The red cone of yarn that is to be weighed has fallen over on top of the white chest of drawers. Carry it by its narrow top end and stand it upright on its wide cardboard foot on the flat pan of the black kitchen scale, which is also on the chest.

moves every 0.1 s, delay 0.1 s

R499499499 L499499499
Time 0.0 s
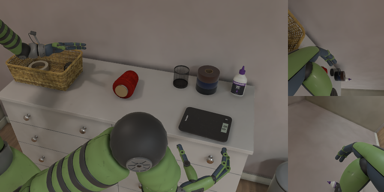C539 R545676399515484598599501485118t515472641i523610644m506610644e498597337 L417673555593484467463461416118t515527641i523390644m506390644e334599498

L500499499
L502500499499499502500
L507502499498497506500
L513505499496494510500
L519507499495491514500
L524509499493489518500
L527509499493488520500
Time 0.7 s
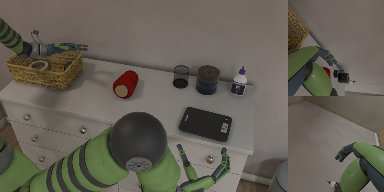C539 R545676399515484598599501485118t515472641i523610644m506610644e498597337 L420674556596491472471455416118t515527641i523390644m506390644e335596495

L529509498492488521500
L531509498492488520500
L532509498492488520500
L532508498492488520500
L533508498492488521500
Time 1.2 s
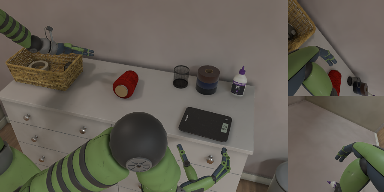C539 R545676399515484598599501485118t515472641i523610644m506610644e498597337 L432680556598515487499441419118t515527641i523390644m506390644e340589488

L533508498492488521500
L533509499492487521500
L533508500493487521500
R499499500 L532508501493487521500
L531509500492488521500
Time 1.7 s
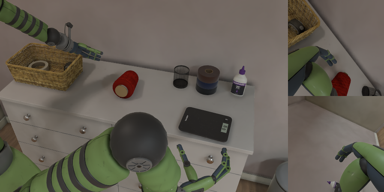C539 R545676399515484598599501485118t515472641i523610644m506610644e498597337 L446685557591541500529437428118t515527641i523390644m506390644e345589487

L531510500492488521500
L531511500492488520500
L531511500492488520500
L529512500492487520500
L528513501492488521500
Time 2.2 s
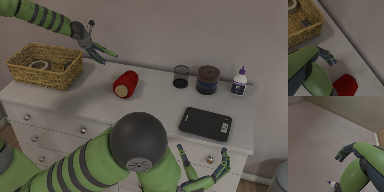C539 R545676399515484598599501485118t515472641i523610644m506610644e498597337 L457691558575565508557441443118t515527641i523390644m506390644e358595494

L526514501492488521500
L524515503492488521500
L522515503492488520500
L520516504492488520500
L517516503493488519500
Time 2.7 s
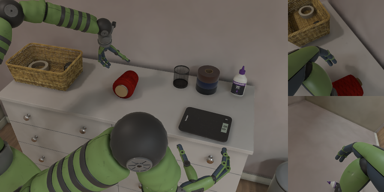C539 R546676399515484598599501485118t515472641i523610644m506610644e498597337 L467698559552585510580456460118t515527641i523390644m506390644e379608499

L513516503494490517500
L509512502496492512500
L505508501497495508500
hold
L500501500
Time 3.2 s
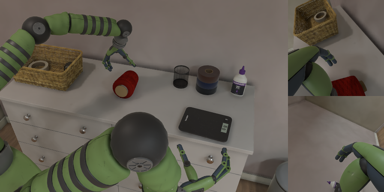C539 R546676399515484598599501485118t515472641i523610644m506610644e498597337 L471704560531595508593471475118t515527641i523390644m506390644e398624499

hold
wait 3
L498499500
L497498500
hold
hold
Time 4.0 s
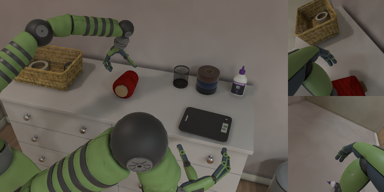C539 R546676399515484598599501485118t515472641i523610644m506610644e498597336 L472704561530595507593473476118t515527641i523390644m506390644e400625499

hold
L499500500m500501500
L501503501t500496502i500505500m500505500
L504509502
L509520504i500505500m500505500
L514531506t500497501i500501500m500501500
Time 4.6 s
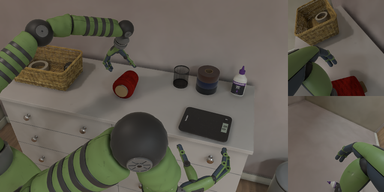C539 R546676399515484598599501485118t515472641i523610644m506610644e498597336 L472705561530595507593473476115t515524642i523394644m506394644e400626499

L517539508t500491503i500505501m500502500
L518541509t500498500i500502500m500502500
L515538508t500495501i500504500
L512532507t500489502i500508500m500505500
L508522504t500502499i500499500m500501500
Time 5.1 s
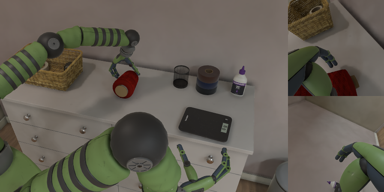C539 R546676399515484598599501485118t515472641i523610644m506610644e498597336 L478719564530595507593473476105t515518644i523398644m506397644e408641500

L504513503
L501506501m500498500
hold
hold
hold
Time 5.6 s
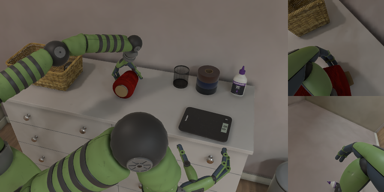C539 R546676399515484598599501485118t515472641i523610644m506610644e498597336 L481726565530595507593473476107t515520643i523398644m506398644e411648499

hold
Lt500497500i500502500m500503500
Lt500495501i500504500m500505500
Lt500495502i500504500m500505500
Lt500496502i500504500m500505500
Lt500499501i500504500m500505500
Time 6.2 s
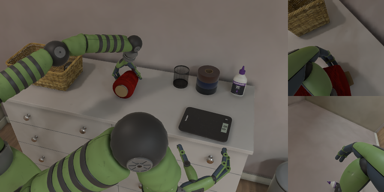C539 R546676399515484598599501485118t515472641i523610644m506610644e498597336 L481726565530595507593473476098t515515644i523401644m506403644e411648499

Lt500500498i500504500m500505500
Lt500500501i500504500m500505500
Lt500496500i500504500m500505500
Lt500495499i500504500m500505500
Lt499498500i500505500m500505500
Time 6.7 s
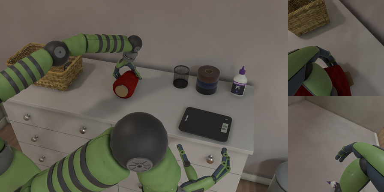C539 R546676399515484598599501485118t515472641i523610644m506610644e498597336 L481726565530595507593473476088t516512645i523408644m506410644e411648499

Lt500509497i500505500m500505500
Lt500506499i500500499m500501500
R499499500 Lt500482505i500506500m500504499
Lt500467507i499514499m500507499
Lt501456506i499522497m500511498
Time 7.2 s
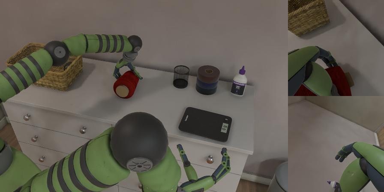C539 R546676399515484598599501485118t515472641i523610644m506610644e498597336 L481725565530595508593472476089t515517644i523413644m506411644e411648499

L498499499501500499500t500462505i498523497m500515497
L498498498503501498500i498524496
L497493496507503495500t500464505
L496488492511505492500m500517497
L495481489515507489500
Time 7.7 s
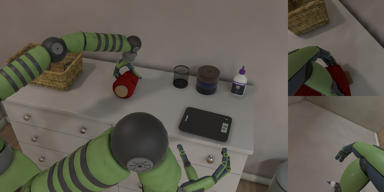C539 R546676399515484598599501485118t515472641i523610644m506610644e498597336 L481725565533594511592471474089t515514644i523410644m506408644e410644500

L494478485517508486500
L493479484518509485500
L492480482518509485500
L491482481518509485500e480451480
L491483480518508485500
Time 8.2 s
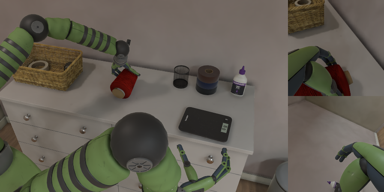C539 R546676399515484598599501485118t515472641i523610644m506610644e498597336 L480716561551581527582463456090t514514644i523409644m506408644e397620498

L490485480518508485500
L489486479518508485500
L491487478518508486500
L494486475518508486500
L501484472518508485500
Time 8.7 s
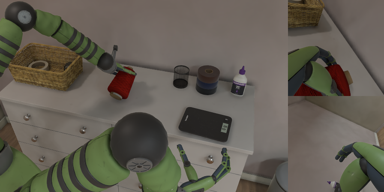C539 R546676399515484598599501485118t515472641i523610644m506610644e498597336 L478709553570561539568461438090t514513644i523409644m506408644e392604488

L508480469518508485500
L517475468517508484500t504465506i498527496m500520496
L526471468517508484500
L533471468517508485500
L540473468516508486500
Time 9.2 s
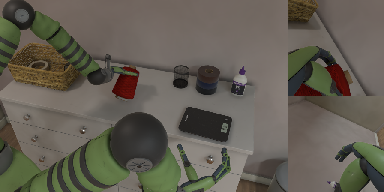C539 R546676399515484598599501485118t515472641i523610644m506610644e498597336 L484700542584535542553467422089t513512644i523409644m506407645e393601483

L546477467515507487500
L550482466514507488500
L553487465514506488500
L554491464513506489500t505466505m499520496
L555494464513506489500
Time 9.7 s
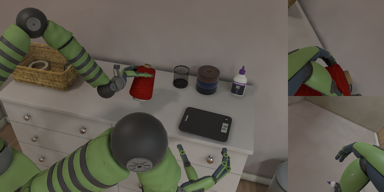C539 R546676399515484598599501485118t515472641i523610644m506610644e498597336 L504691528592511538540476412089t513512644i523409644m506407645e404606479

L556496464512505490500
L556498464511505491500
L557499464510505491500
L556501464509505492500
L557502463509504492500
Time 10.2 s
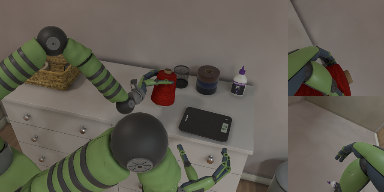C539 R546676399515484598599501485118t515472641i523610644m506610644e498597336 L527689514594494532531486406090t515513644i522408644m505407645e420620472

L557503463509504493500
L557504463508504493500
L556506464508504493500
L554507465507503493500t501465506
L549508469507503494500
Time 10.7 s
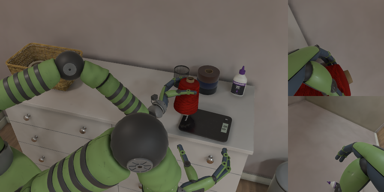C539 R546676399515484598599501485118t515472641i523610644m506610644e498597336 L551691499595481525525495403090t516513644i522408644m505407645e434638462

L541507473506502495500
L528505482504502497500
L517502489
hold
L502499498
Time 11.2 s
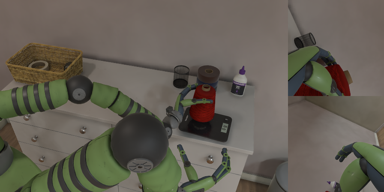C539 R546676399515484598599501485118t515472641i523610644m506610644e498597336 L565693490594475522522500403089t514512644i522409644m505407645e441657452

hold
hold
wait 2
L499500500
L499502498
L500505497
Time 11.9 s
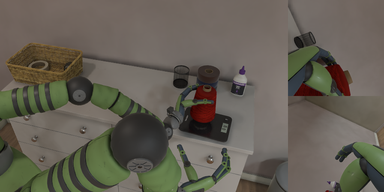C539 R546676399515484598599501485118t515472641i523610644m506610644e498597336 L566693490594475521522500402089t514512644i522409644m505407645e442658452

L500505496
L500505497
L499505497
L499504498
L499504499
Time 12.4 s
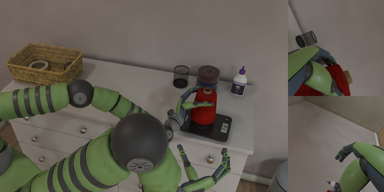C539 R546676399515484598599501485118t515472641i523610644m506610644e498597336 L566696489594475521522500402089t514512644i522409644m505407645e442661451

L499503499
L498502500
L498502500
L498503500
L499498500
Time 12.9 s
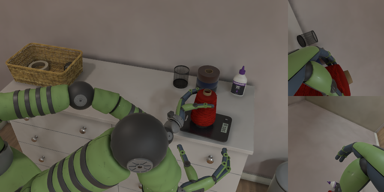C539 R546676399515484598599501485118t515472641i523610644m506610644e498597336 L566697488594474521522500402089t515512644i523409644m505407645e442662450

L499498500500500500500
hold
hold
hold
hold
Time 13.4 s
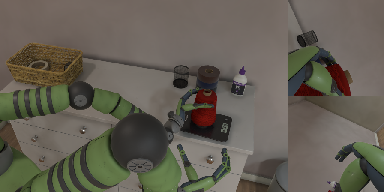C539 R546676399515484598599501485118t515472641i523610644m506610644e498597337 L566697488594475521522500402089t515512644i523409644m505407645e442662450

Lt500474505i499521498m500515497
L497498500t500492502i500507500m500505499
Lt500501501i500499500m500499500
L496498500t501495501i500499500m500499500
Lt501500500i500498500m500498500
